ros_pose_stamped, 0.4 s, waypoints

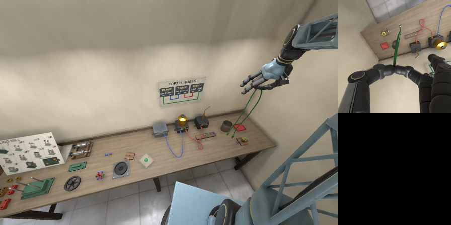R 710 -147 1445, 26 -6 -96, -8 99 -8, 0, tips 0 -12 159, 30 95 176, 0 8 161, -30 94 176. Base. Head 15 45. Camera 19 225 1814, 68 19 -71, 27 -96 0
pose: {position: {x: 0.7102, y: -0.1473, z: 1.4446}, orientation: {x: -0.045, y: 0.990, z: -0.036, w: 0.130}}
gripper: {position: 0.0000}
thumb: {thumb_x: 0.0000, thumb_y: -0.0123, thumb_z: 0.1590}
index: {index_x: 0.0303, index_y: 0.0949, index_z: 0.1758}
middle: {middle_x: 0.0000, middle_y: 0.0080, middle_z: 0.1615}
ring: {ring_x: -0.0303, ring_y: 0.0941, ring_z: 0.1760}
base: {forward: 0.0000, left: 0.0000, turn_left: 0.000}
head: {pan: 0.268, tilt: 0.784}

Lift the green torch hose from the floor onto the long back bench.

pose: {position: {x: 0.7099, y: -0.1471, z: 1.4454}, orientation: {x: -0.042, y: 0.990, z: -0.037, w: 0.129}}
thumb: {thumb_x: 0.0000, thumb_y: 0.0003, thumb_z: 0.1507}
index: {index_x: 0.0303, index_y: 0.0940, index_z: 0.1759}
middle: {middle_x: 0.0000, middle_y: -0.0119, middle_z: 0.1480}
ring: {ring_x: -0.0303, ring_y: 0.0942, ring_z: 0.1759}
base: {forward: 0.0000, left: 0.0000, turn_left: 0.001}
